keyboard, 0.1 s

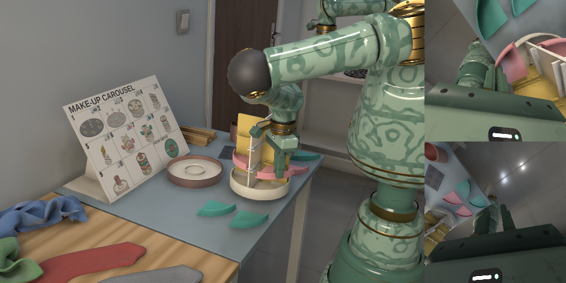R 401 362 1535, 0 100 2, 77 -1 64, 24. L 198 542 1054, 1 100 -1, -25 1 97, 4. Base. Camera 1440, 1 40 92, 100 -3 0

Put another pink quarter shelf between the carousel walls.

L> w1 x4
